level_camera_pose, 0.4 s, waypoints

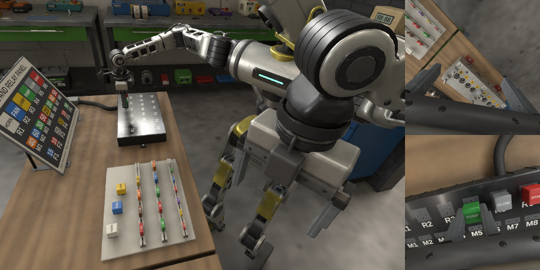R -320 569 928, 0 100 0, -26 0 97, 27. L 123 267 198, 0 100 0, 75 0 -66, 110. Base. Camera 634, 5 62 78, 100 -8 0
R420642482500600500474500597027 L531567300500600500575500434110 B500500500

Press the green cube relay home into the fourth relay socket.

R420644482500600500473500596000
